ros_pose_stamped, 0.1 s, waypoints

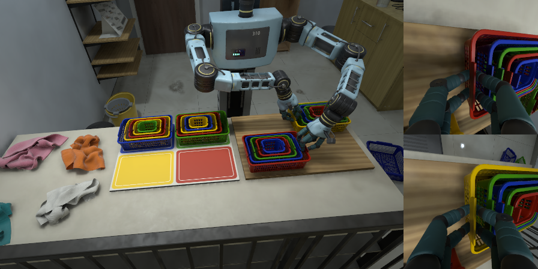R 360 185 69, 0 42 -91, 0 91 42, 0, tips 19 -4 130, 19 8 130, -19 7 131, -19 -4 129. L 546 165 69, 0 -42 -91, 0 -91 42, 0, tips 19 7 130, 19 -5 130, -19 -5 129, -19 7 130. Base. Camera 1189 -261 806, -72 2 -70, 7 100 -5
right_pose: {position: {x: 0.3600, y: 0.1852, z: 0.0691}, orientation: {x: 0.003, y: 0.977, z: 0.214, w: 0.000}}
right_gripper: {position: 0.0000}
right_thumb: {thumb_x: 0.0186, thumb_y: -0.0043, thumb_z: 0.1298}
right_index: {index_x: 0.0186, index_y: 0.0076, index_z: 0.1302}
right_middle: {middle_x: -0.0186, middle_y: 0.0074, middle_z: 0.1309}
right_ring: {ring_x: -0.0186, ring_y: -0.0044, ring_z: 0.1293}
left_pose: {position: {x: 0.5462, y: 0.1651, z: 0.0691}, orientation: {x: 0.977, y: -0.001, z: -0.001, w: 0.213}}
left_gripper: {position: 0.0000}
left_thumb: {thumb_x: 0.0186, thumb_y: 0.0071, thumb_z: 0.1298}
left_index: {index_x: 0.0186, index_y: -0.0050, index_z: 0.1295}
left_middle: {middle_x: -0.0186, middle_y: -0.0051, middle_z: 0.1295}
left_ring: {ring_x: -0.0186, ring_y: 0.0069, ring_z: 0.1304}
base: {forward: 0.0000, left: 0.0000, turn_left: 0.000}

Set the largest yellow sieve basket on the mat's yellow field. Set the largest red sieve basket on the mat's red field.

right_pose: {position: {x: 0.3594, y: 0.1855, z: 0.0750}, orientation: {x: 0.003, y: 0.969, z: 0.247, w: -0.001}}
right_thumb: {thumb_x: 0.0186, thumb_y: 0.0167, thumb_z: 0.1166}
right_index: {index_x: 0.0186, index_y: -0.0240, index_z: 0.1085}
right_middle: {middle_x: -0.0186, middle_y: -0.0263, middle_z: 0.1071}
right_ring: {ring_x: -0.0186, ring_y: 0.0236, ring_z: 0.1093}
left_pose: {position: {x: 0.5458, y: 0.1653, z: 0.0759}, orientation: {x: 0.969, y: -0.002, z: 0.000, w: 0.248}}
left_gripper: {position: 0.0002}
left_thumb: {thumb_x: 0.0186, thumb_y: -0.0135, thumb_z: 0.1172}
left_index: {index_x: 0.0186, index_y: 0.0240, index_z: 0.1095}
left_middle: {middle_x: -0.0186, middle_y: 0.0252, middle_z: 0.1081}
left_ring: {ring_x: -0.0186, ring_y: -0.0247, ring_z: 0.1076}
base: {forward: 0.0000, left: 0.0007, turn_left: 0.000}
